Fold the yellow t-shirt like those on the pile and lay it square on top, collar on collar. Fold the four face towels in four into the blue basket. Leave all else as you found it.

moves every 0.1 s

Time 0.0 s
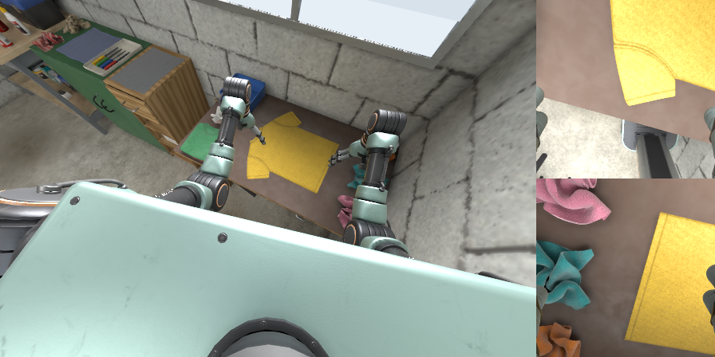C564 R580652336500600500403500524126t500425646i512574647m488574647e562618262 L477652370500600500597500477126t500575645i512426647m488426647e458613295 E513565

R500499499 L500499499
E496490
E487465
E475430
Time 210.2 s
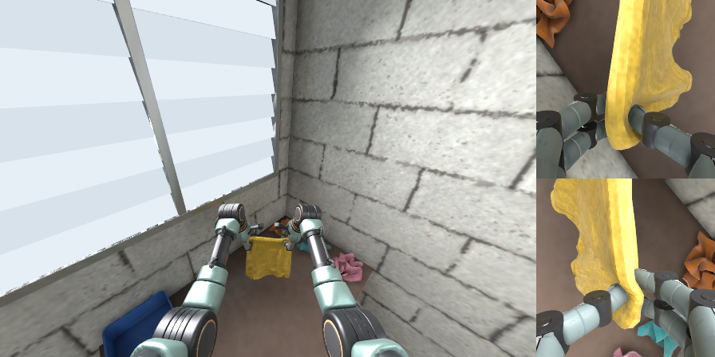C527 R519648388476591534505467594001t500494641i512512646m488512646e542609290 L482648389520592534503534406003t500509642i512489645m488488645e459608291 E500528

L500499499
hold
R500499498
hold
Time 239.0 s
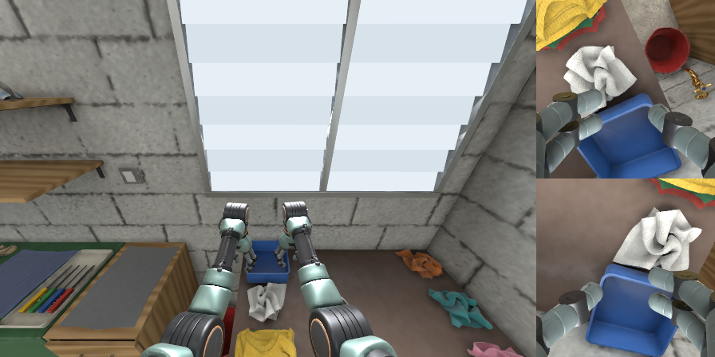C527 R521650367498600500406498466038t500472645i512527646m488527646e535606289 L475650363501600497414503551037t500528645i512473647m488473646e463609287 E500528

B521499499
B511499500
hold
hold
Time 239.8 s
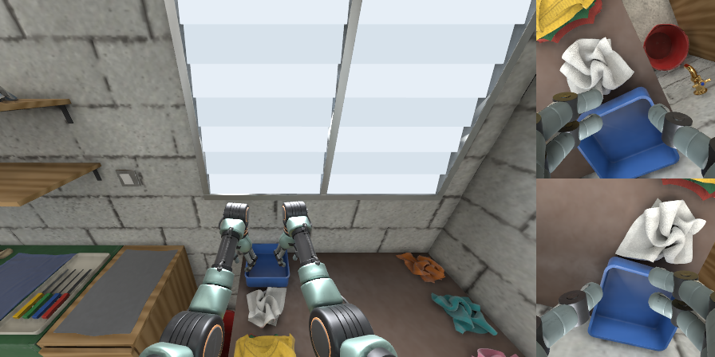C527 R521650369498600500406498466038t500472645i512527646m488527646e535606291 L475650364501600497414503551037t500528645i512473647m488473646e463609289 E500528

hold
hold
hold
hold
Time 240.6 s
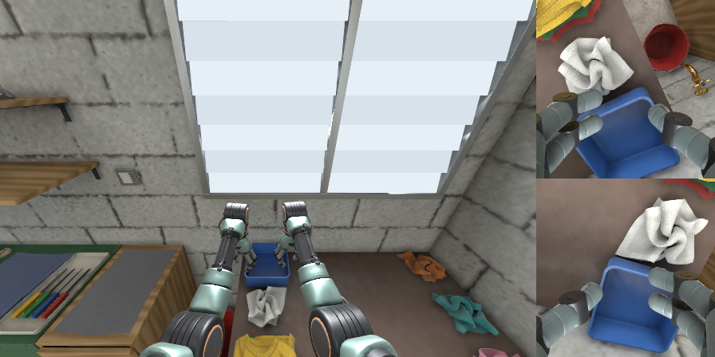C527 R520650368498600500406498466038t500472645i512527646m488527646e535605291 L475650364501600497414503551037t500528645i512473647m488473646e463608289 E500528

R501520499e501518502 L500519499e499518502
R500524498e501521501 L500524498e499521501
R500525498e501521501 L500525498e498521501
R500523498e501520502 L499523498e498520502
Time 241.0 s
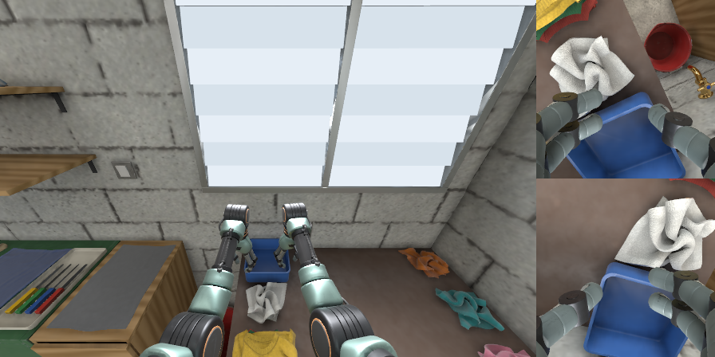C527 R521652368498600500406498466038t500472645i512527646m488527646e535605290 L475651364501600497414503551037t500528645i512473647m488473646e463608289 E500528

R500521499e501519502 L500521499e499519502
R500520499e501519502 L500520499e499519502
R500520499e501519502 L500520498e499519502
R500519499e501519502 L500519498e499519502
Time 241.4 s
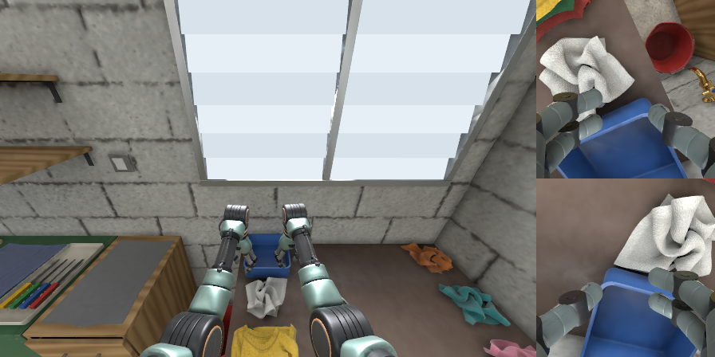C527 R521652368498600500406498466038t500472645i512527646m488527646e535605290 L475652364501600497414503551037t500528645i512473647m488473646e463608289 E500528

R500519498e501519502 L500520498e499520502
R500519498e501520502 L500520499e499520502
R500519499e501519502 L500519499e499519502
R500521499e501519502 L500520499e499520502
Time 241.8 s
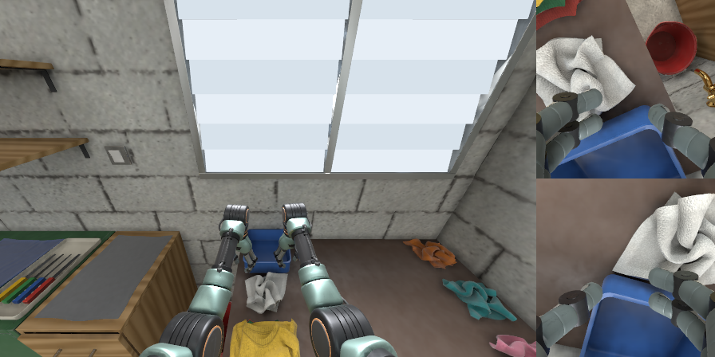C527 R520652368498600500406498466038t500472645i512527646m488527646e535605290 L475651364501600497414503551037t500528645i512473647m488473646e463608289 E500528

R501521499e501520502 L500520498e499520502
R501520498e501520502 L500520498e499520502
R500520498e501520502 L500520499e499520502
R500518498e501520502 L500519499e499520503
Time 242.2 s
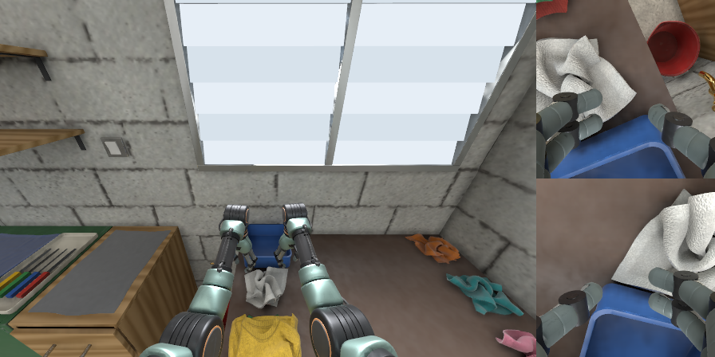C527 R521652368498600500406498466038t500472645i512527646m488527646e535605290 L475651364501600497414503551037t500528645i512473647m488473646e463608289 E500528

R500513499e500517503 L500514499e500518503
R500506499e501509503 L500507499e500510503
hold
hold
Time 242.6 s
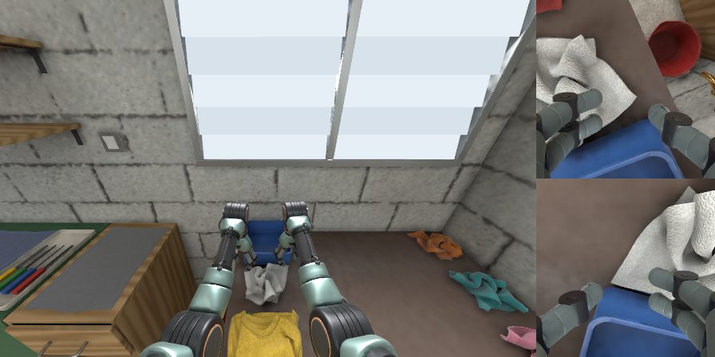C527 R521650368498600500406498466038t500472645i512527646m488527646e535606291 L475650364501600497414503551037t500528645i512473647m488473646e463609289 E500528

R500500498 L500499498
hold
hold
E500509
E500532
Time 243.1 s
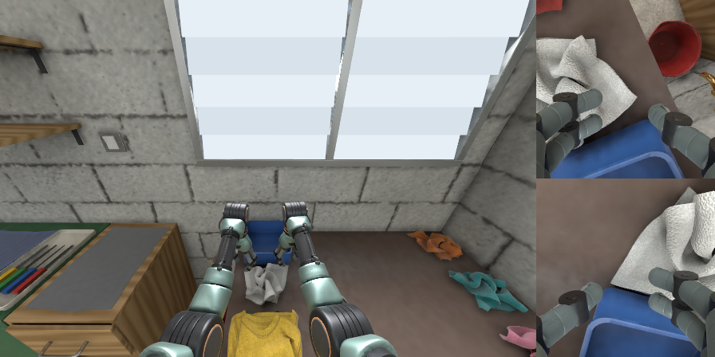C528 R521650368498600500406498466038t500472645i512527646m488527646e535606291 L475650364501600497414503551037t500528645i512473647m488473646e463609289 E500528

E500560
E500580
E500578
E500556
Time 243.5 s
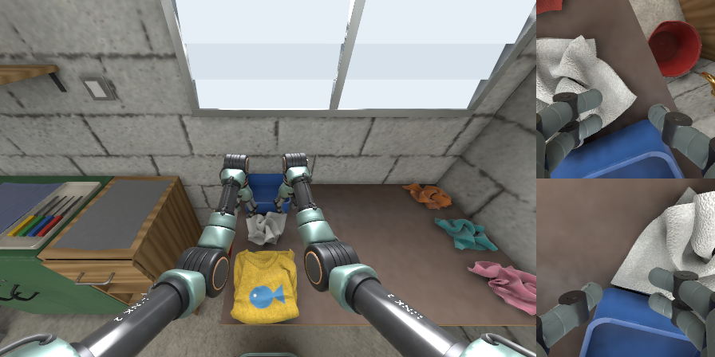C543 R521644372498600500406498466038t500472645i512527646m488527646e535600294 L476644368501600497414503551037t500528645i512473647m488473646e463603292 E500544

hold
hold
hold
hold
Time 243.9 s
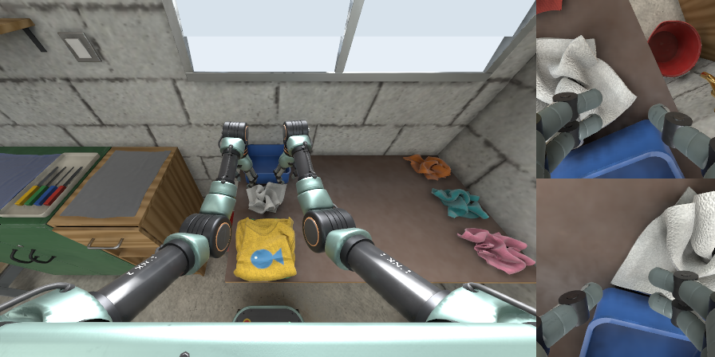C549 R521642373498600500406498466038t500472645i512527646m488527646e535598295 L476642369501600497414503551037t500528645i512473647m488473646e463601294 E500550

hold
hold
R496509502500500501500 L505509500500500499500
R492519506499500502500 L509519502500500498500
R490524509499500502500 L512525503500499498500
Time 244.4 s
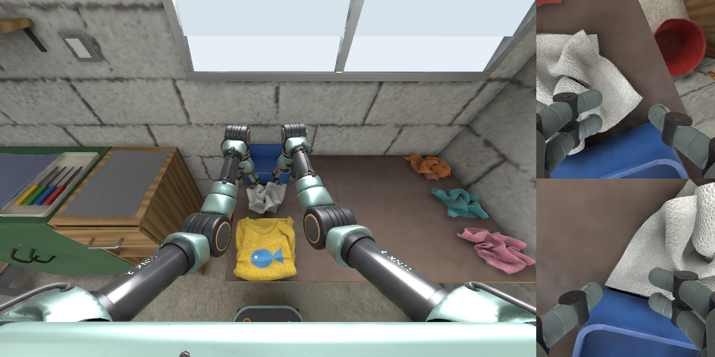C549 R519648375496600499406496466038t500472645i512527646m488527646e536597297 L478647370503600497414504551037t500528645i512473647m488473646e463601294 E500550

R490524509499500502500 L511525504501499498500
R493524504 L508524502
R496524501 L505524500
R497524500 L504524499
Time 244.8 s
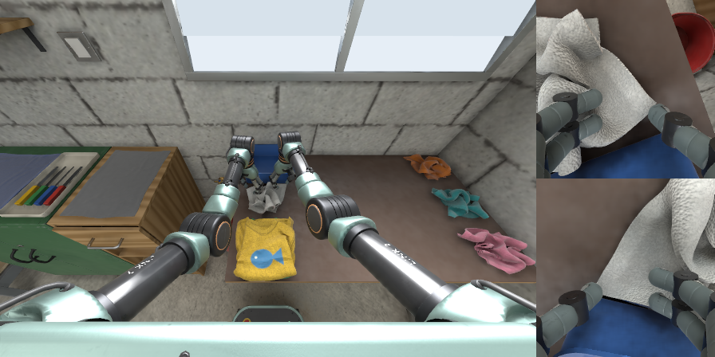C549 R516658377495600498406495466038t500472645i512527646m488527646e537592300 L481658371504600497414505550037t500528645i512473647m488473646e463601294 E500550

R498522500 L503523499
R499514499 L502514499
hold
L500500498
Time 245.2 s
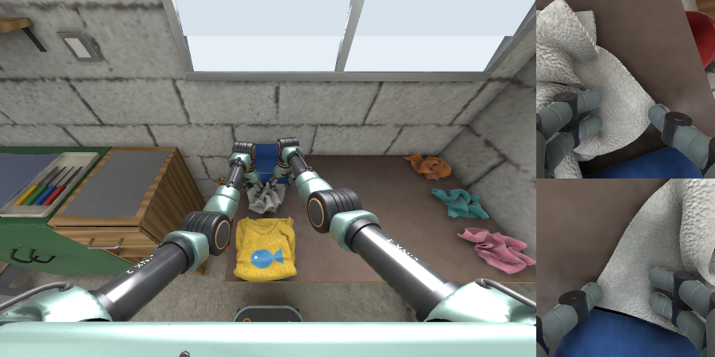C549 R515664378495600498406495466038t500472645i512527646m488527646e538589303 L482663371504600498414505550037t500528645i512473646m488473646e463600294 E500550

hold
hold
L500499499
R500499498 L500500499
R500501498 L500501499m500499501
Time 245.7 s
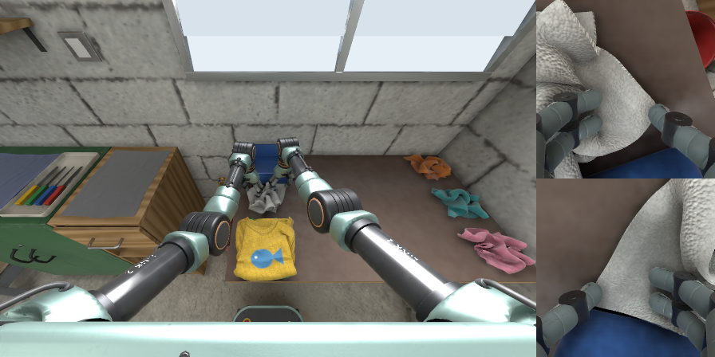C549 R515664378495600498406495466038t500472645i512527646m488527646e538589303 L482664371504600498414505550037t500528645i512473646m488473646e463600294 E500550

R500502498
R501502498 L500501498
R501502498 L500502498
R500503498 Lt500501500
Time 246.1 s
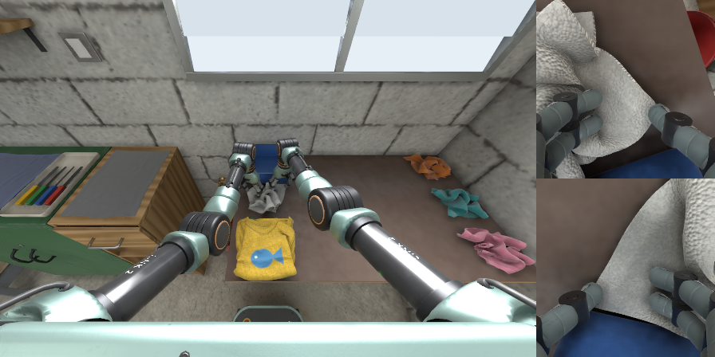C549 R515665378495600499406495466037t500473645i512527646m488527646e538587304 L482664372504600498414505550037t500528645i512473646m488473647e463601295 E500550

L500502499
R500502497t500499501
L500502499
Lt500501501
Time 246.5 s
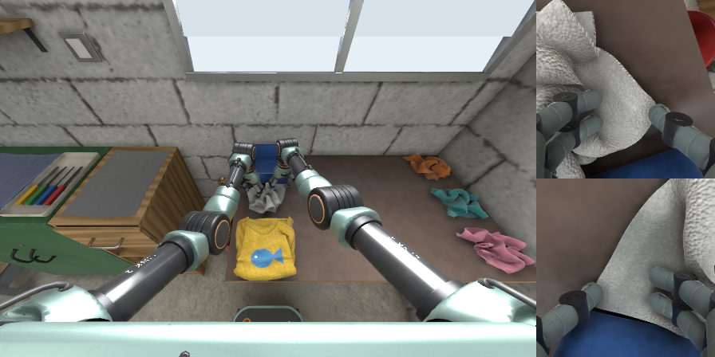C549 R515665379496600499406495466037t500473645i512527646m488527646e538587304 L482664372504600498414505550037t500528646i512473646m488473647e463600295 E500550

hold
Li500499501
Rt500498501
L500502499
hold
Rt500503500i500498500m500498500 L500503499t500497499i500503499m500502499
Rt500509498i500494499m500494499 Lt500492498i500507498m500506499
Rt500514496i500490498m500490498 Lt500488497i500510498m500509498
R500503497t500514496i500490498m500490498 Lt500488497i500509498m500510498
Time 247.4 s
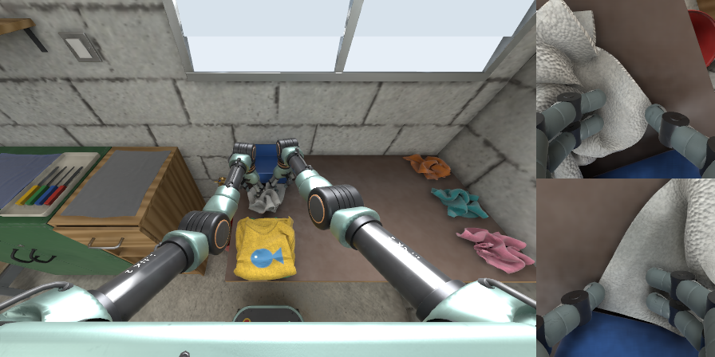C549 R516665379496600499406496466029t500476645i512523646m488523646e538587304 L482665372504600498414505550029t500523644i512478646m488475646e462600295 E500550

Rt500516495i500488497m500488497 Lt500485495i500512497m500515496
Rt500509497i500492498m500492498 L499502499500500500500
R500501497t500503500i500496500m500496500 Lt500495499i500505499m500507499
R501501498t500498502i500500501m500500501 L499501499t500501502i500501501m500503501
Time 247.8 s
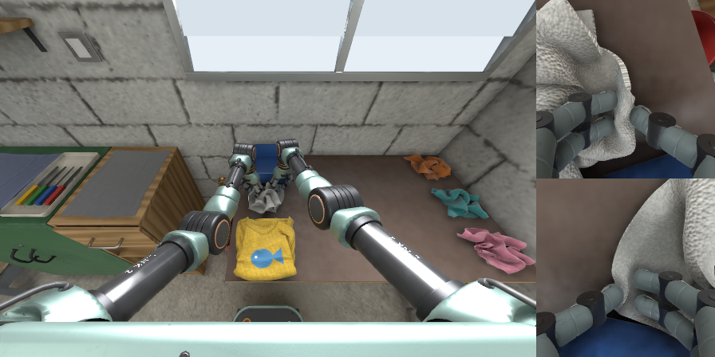C549 R515666378495600499406495466007t500490641i512514644m488514644e538586304 L482665371505600497414505550010t500512641i512485644m488484644e463600295 E500550

R501501498t500496503i500502501 L499502499t500503502i500499501m500501501
R501502498t500496503i500502502m500502502 Lt500503502
R501503498t500496503 L499503499t500503502
Ri500502502m500502502 Lt500503502i500499501m500500501
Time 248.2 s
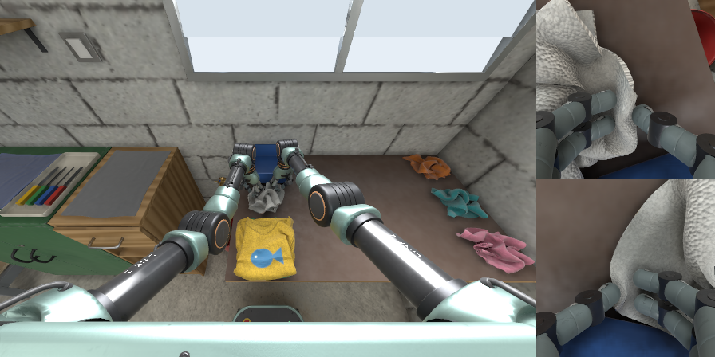C549 R515666379495600499406495466011t500487643i512514645m488514645e538585306 L482665372505600498414505550013t500514643i512485645m488484645e462600296 E500550

Rt500497501i500503501m500503501 Lt500503502
Rt500495501i500504501m500504501 L499504499t500504501i500497501m500498501
Rt500493501i500506501m500506501 Lt500506501i500496501m500496501
R500502497t500493502i500506502 Lt500506501i500495501
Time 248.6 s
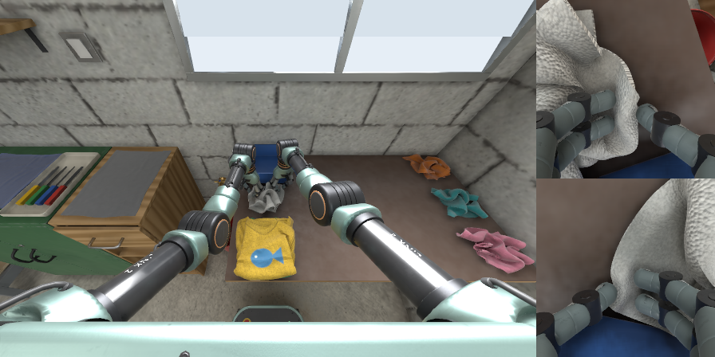C549 R515665379495600499406495466015t500484644i512515645m488515645e538585306 L482665372505600498414505550018t500519645i512484645m488483645e462600296 E500550

Rt500493502i500507502m500507502 Lt500505501i500495501m500495501
Rt500493502i500508502m500507502 L500503498t500504501i500494501m500495502
R500503497t500497502i500504502m500504502 Lt500499500i500499501m500499501
Rt500497502i500504502 Lt500493498i500504499m500503500
Rt500500501i500502501m500501501 Lt500487496i500509498m500507499
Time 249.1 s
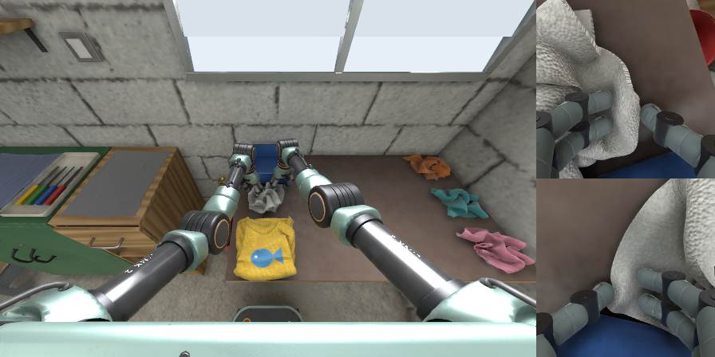C549 R515665379495600499406495466018t500482645i512517646m488517646e538586305 L482665372505600498414505550019t500519645i512483646m488483645e462600296 E500550

R500503497t500504499i500498500m500498500 Lt500485495i500511497m500509498
Rt500509497i500494499m500494499 Lt500483493i500514495m500513496
Rt500513495i500490497m500490497 Lt500488495i500512496
Rt500518491i500485494m500485494 Lt500487494i500514495m500514496
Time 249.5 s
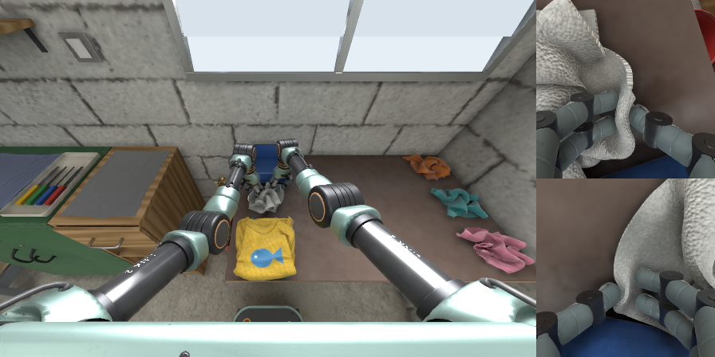C549 R515665379495600499406494466008t500489643i512515645m488515645e538585305 L483665372505600498414506550007t500510642i512487645m488486645e462600296 E500550

R502502498t500516492i500484494m500484494 Li500513496m500513496
Rt500515492i500484494m500484494 Lt500480489i500520492m500520492
R503502499 Lt500479488i500520491
Rt500514493 Lm500520492
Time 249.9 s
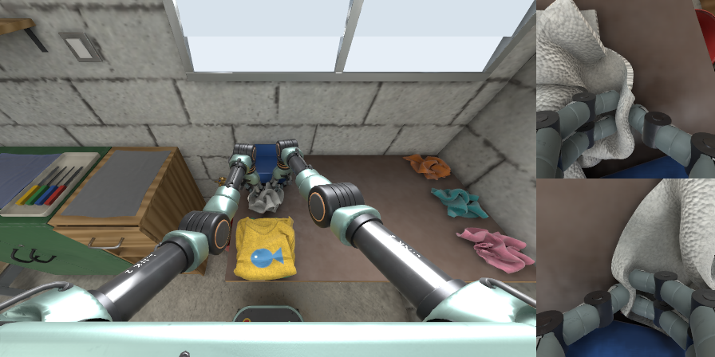C549 R515666378495600498406494466000t500495640i512510644m488510644e538585305 L483665372505600498414506550005t500509642i512488645m488487645e462600296 E500550

Rt500512494i500486495m500487495 Lt500480489m500519492
R503503499t500518490i500482492m500482492 L497504500t500478487i500521490m500521491
Rt500519488i500480491m500481491 Li500522490
Rm500480491 Lm500522491
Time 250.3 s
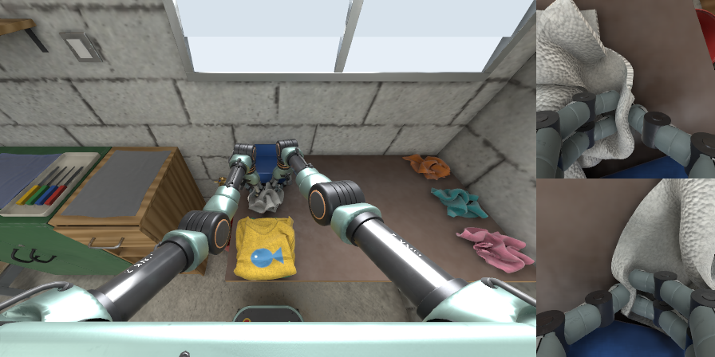C549 R515666379494600499406494466000t500495641i512510644m488510644e538584306 L483665372505600498414506550005t500509642i512488645m488487645e462600296 E500550

Rt500519488 L497503500t500477487
hold
Ri500480491 Lt500477486m500522490
hold
L497504500
hold
R503503499
L497503500
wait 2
R504495497 L495496498500501501500
R505487496 L493489497499502501500
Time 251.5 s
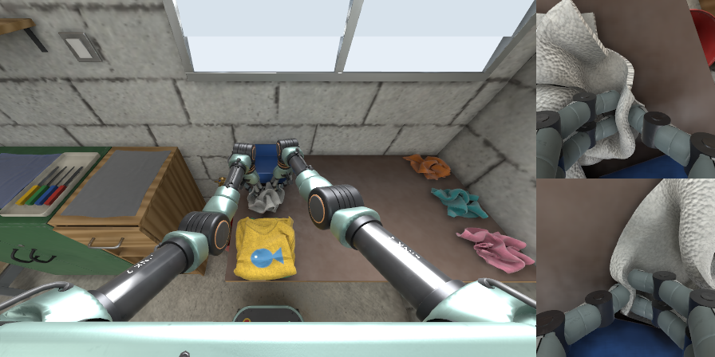C549 R516664378495600498406494466000t500495641i512510644m488509644e538586304 L482664371505600497414506551004t500509642i512488645m488488645e462600295 E500550

R504482494500501499500t500520488 L494483496
R504478493 L495478495500502500500
R505476490499500500500i500480490m500480490 L494476493500504498500i500523489m500521490
R508473490499500502500 L493474493500506497500
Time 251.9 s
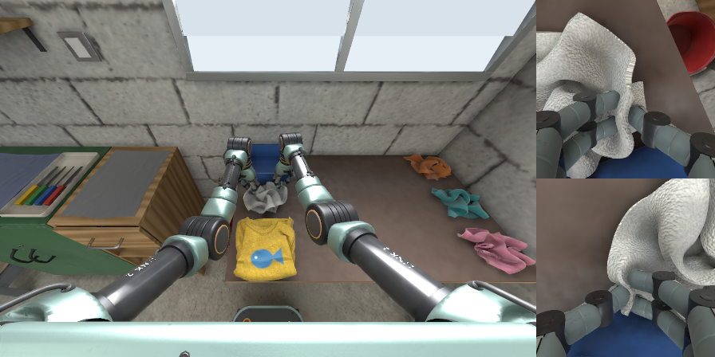C549 R517656375495600498406494467000t500495641i512509645m488509645e537595299 L479656369507600496417508555004t500509642i512488645m488488645e462603293 E500550

R509474491499500503500 L492474494501506496500
R510474492 L492474494501506496500t500476486
R510473491499500502500 L491473494500507496500
R510473491500500503500 L492473494501507496500
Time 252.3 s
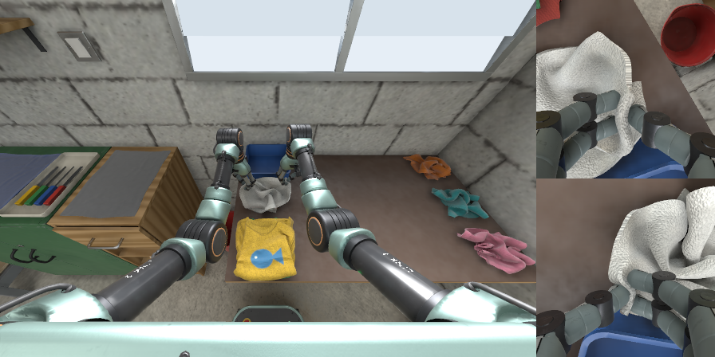C549 R521645372491600497406491467000t500495641i512510645m488509645e538599296 L476645367512599496423512562004t500509643i512488645m488489645e460605291 E500550

R508474492503500505500 L494473496506506495500
R505475494507500507500 L496475496510505495500
R504476495509501508500 L496476497512505494500
R504476495509501509500 L497476497512505494500m500521490
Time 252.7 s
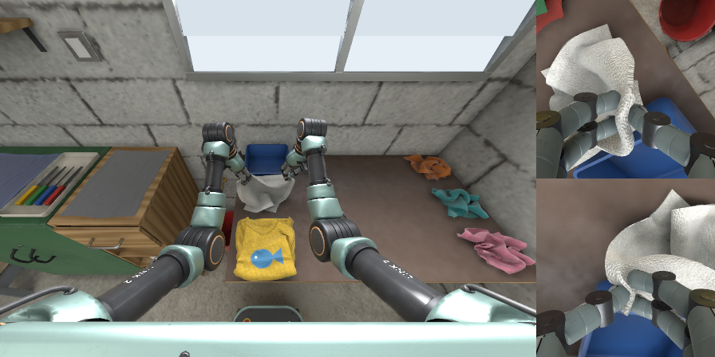C549 R523635370481598507407485466000t500495641i512510645m488509645e540604292 L474635367520597509429508570003t500509643i512489645m488489645e459608288 E500550

R504476495509500509500 L497476498512505494500
R504475495509500508500 L497476498512505494500
R504476495509501508500 L497476498512505493500
R503477495509501508500 L497477498511505494500
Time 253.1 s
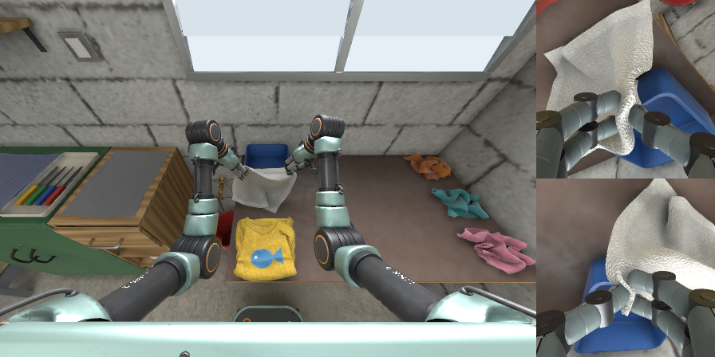C549 R525625369470593520409478465000t500495641i512509645m488509645e543609288 L473625366530592524434502575003t500509643i512489645m488489645e456612285 E500550

R502486496506500505500 L498485498507503496500
R501493498
L500499500
R500500500
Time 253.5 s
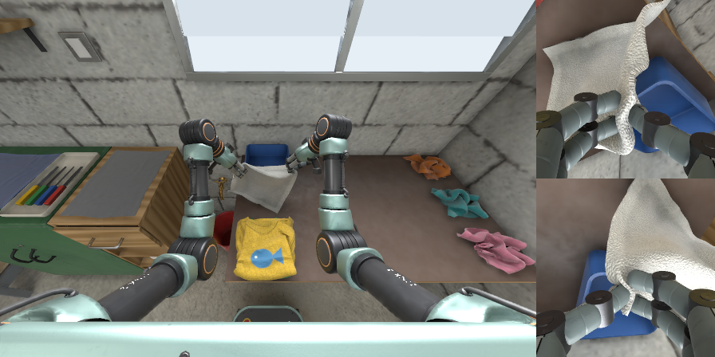C549 R525622369467591524410477464000t500495641i512509645m488509645e544610287 L473622367533591527436501576003t500509643i512489645m488489645e454613284 E500550

hold
hold
hold
R500499499
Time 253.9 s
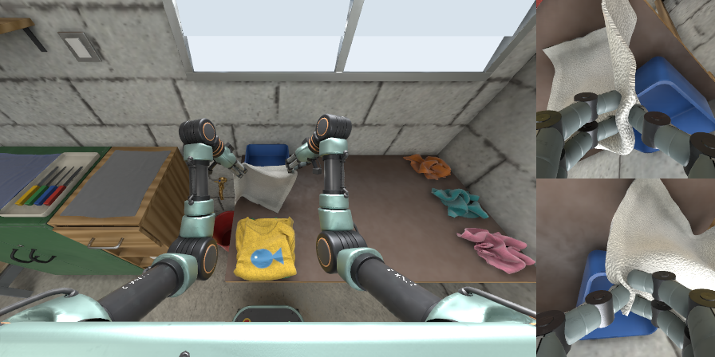C549 R525622369467591524410477464000t500495641i512509645m488509645e544610287 L473622367533591527436501576003t500509643i512489645m488489645e454613284 E500550

hold
hold
hold
R500499499
